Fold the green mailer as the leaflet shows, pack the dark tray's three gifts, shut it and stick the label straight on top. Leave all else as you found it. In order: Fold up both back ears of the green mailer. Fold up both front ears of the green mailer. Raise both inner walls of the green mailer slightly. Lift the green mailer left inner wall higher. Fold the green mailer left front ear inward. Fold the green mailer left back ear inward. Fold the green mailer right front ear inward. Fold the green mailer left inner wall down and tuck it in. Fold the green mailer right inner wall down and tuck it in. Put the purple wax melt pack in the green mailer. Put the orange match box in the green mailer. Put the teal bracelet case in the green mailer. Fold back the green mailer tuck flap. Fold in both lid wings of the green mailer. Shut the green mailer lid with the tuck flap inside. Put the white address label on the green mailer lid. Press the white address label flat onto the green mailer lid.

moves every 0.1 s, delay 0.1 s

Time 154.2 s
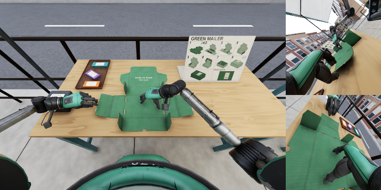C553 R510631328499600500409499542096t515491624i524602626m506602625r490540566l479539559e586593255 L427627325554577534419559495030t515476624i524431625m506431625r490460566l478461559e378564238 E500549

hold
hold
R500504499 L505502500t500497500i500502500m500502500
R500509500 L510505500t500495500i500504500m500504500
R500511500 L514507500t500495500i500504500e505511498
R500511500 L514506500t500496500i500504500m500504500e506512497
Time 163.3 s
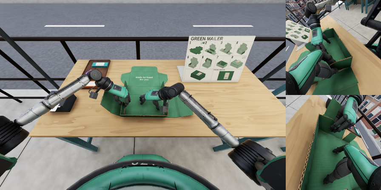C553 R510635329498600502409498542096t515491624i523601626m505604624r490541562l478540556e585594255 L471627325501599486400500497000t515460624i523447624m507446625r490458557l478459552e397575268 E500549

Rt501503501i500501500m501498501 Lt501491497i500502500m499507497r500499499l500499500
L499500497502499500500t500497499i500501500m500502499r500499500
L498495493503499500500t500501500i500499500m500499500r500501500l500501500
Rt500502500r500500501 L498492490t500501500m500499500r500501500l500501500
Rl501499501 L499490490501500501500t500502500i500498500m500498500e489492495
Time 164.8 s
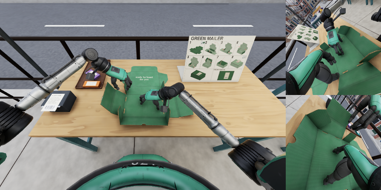C553 R510635329498600502409498542096t515490624i523601626m505604624r490541565l479539559e585594255 L470609344500600501400500496035t515478625i523429626m507428626r490460564l478461557e401569277 E500549

L499510539506500500500i500499500l500500502
L500517531505500501500
L500515518l501500501
L500506507502499500500
L500501501
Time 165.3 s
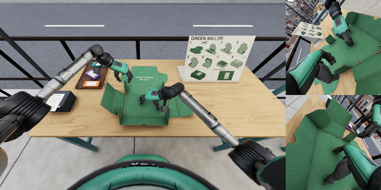C553 R510635329498600502409498542096t515490624i523601626m506604624r490541565l479539559e585594255 L470614361499600509400500497035t515478625i523428626m507428626r490460566l478461559e411569285 E500549

hold
L500502501t500496500i500503500m500504500
L500507502500501500500t500494500i500506500m500506500
L501512503t500494500
L502515503500501500500t500495500i500506500m500506500
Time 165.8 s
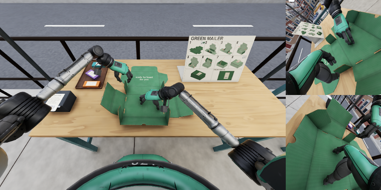C553 R510635329498600502409498542096t515490624i523601626m505604624r490541565l479539559e585594255 L470615362500599511400500496029t515475625i523430626m507431626r490460566l479461559e411569284 E500549

L502515503t500495500i500506500m500506500
L501515503500501500500t500495500i500506500m500506500
L501514503t500495500i500506500m500506500
L501509503t500495500i500506500m500506500
Lt500495500i500506500m500506500
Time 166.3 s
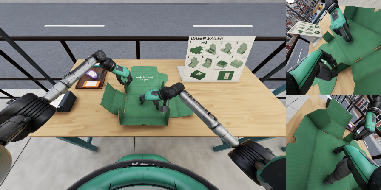C553 R510635329498600502409498542096t515490624i523601626m505604624r490541565l479539559e585594255 L471623363500599511400500498013t515467625i523440626m507440626r490460566l479461559e414571285 E500549

Lt499495500i500506500m500506500
Lt499494499i500506499m500506499
Lt500494499
L500501501
Lt501490496i499504498m499505497r500499498l500500498
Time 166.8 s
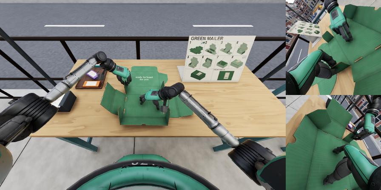C553 R510635329498600502409498542096t515490624i523601626m505604624r490541565l479539559e585594255 L471623363500599511400500498000t515462625i524447626m507447626r490460566l479461559e415571285 E500549

L500500500t502485494i498506497m499507496r500500497
L500496494503500501500l501500497e489499494
L500492487506500501500t502485495i499507498m499508496r500500497e479500486
L501491482508501500500i499507498r500500497l501500498
L502492480507500499500r500500497l500500498
L502493480507500500500
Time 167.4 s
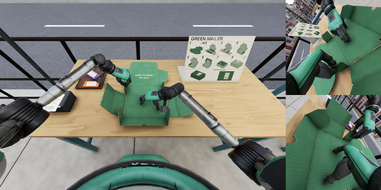C553 R510635329498600502409498542096t515490624i524601626m507604624r490541565l479539559e585594255 L471622359499598518400499498000t515461624i524448625m506448625r490460562l479460556e408572280 E500549

L502494480507500500500r500500497l500500498
L502497479508500500500
L502500478507500500500m499506497r500499497l500499498
L502503478507501500500
L501506479507501500500
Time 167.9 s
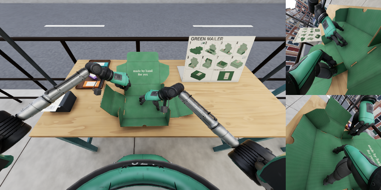C553 R509635328498600502409498541096t515490624i524602626m508604624r490541565l479539559e585594255 L471620349499595532400500498000t514462625i524448626m506448625r491460558l479460553e398573270 E500549

L501509479507500500500t504484494r499499499l500499499
L500511480507500500500
L500514481506500500500
L500516482506500500500t505485495i498508497r500498499
L501519484507500500500
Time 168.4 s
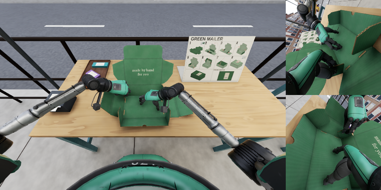C553 R509635329498600502409498541096t514490624i524602626m508604624r490541565l479539559e585594255 L471623340499589545400500498000t513461624i524448626m505448625r490459557l478459551e391574260 E500549

L500519487506500501500
L500515492503500501500
hold
hold
hold
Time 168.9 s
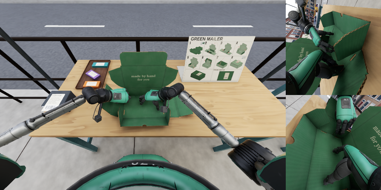C553 R509635329498600502409498541096t514490624i524602626m508604624r490541565l479539559e585594255 L471628335499584554400500498000t514461624i524448626m505449625r490457556l478459551e388574254 E500549

R504487500e501500500
R505463499499500500500 Lt505484494i497509496m500505498
R509445498501496503500t501500500r500499501l500500501
R517444493501492505500t500499500
R520458491502490506500r500500501
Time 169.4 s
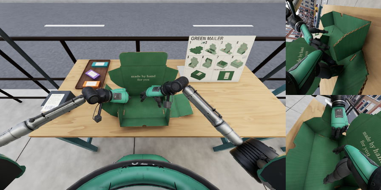C553 R511623327497600502408497540095t515492624i524602626m506602625r490541565l479539559e587592256 L471628334499585553400500498000t515461624i523447626m506448625r490457556l478459551e388574253 E500549

R513480494
hold
R500500501
hold
hold
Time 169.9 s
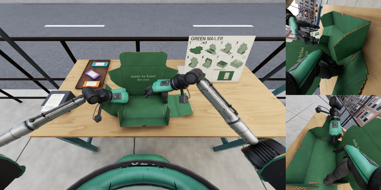C553 R517612325492600503405491531096t515491624i524602626m506602625r490540566l479539560e593589255 L471628334499585553400500498000t515461624i523447626m506448625r490457556l478459551e388574253 E500549

L500500500500500500500
hold
hold
hold
hold
R511489495501495504500 L499504501
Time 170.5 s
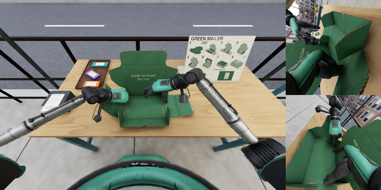C553 R517612325492600503405491531096t515491624i524602626m506602625r490540566l479539560e593589255 L471627334499584554400501498000t515461624i523447626m506448625r490457556l478459551e388574253 E500549

R523480489503489508500 L498506501499500501500
R533482483506485511500 L498506501
R536491479508484513500
R536500478510484514500
R533507478511486514500e511498459
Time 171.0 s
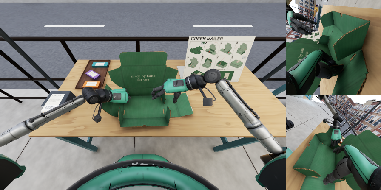C553 R528605319477597508404476512096t515491624i524602626m506602625r490540566l479539560e602586246 L471628334499585553400500498000t515461624i523447626m506448625r490457556l478459551e388574253 E500549

R521507486507491509500
R508503495
Lt504486495i498510496
R500501501
Rt500501500i500501500
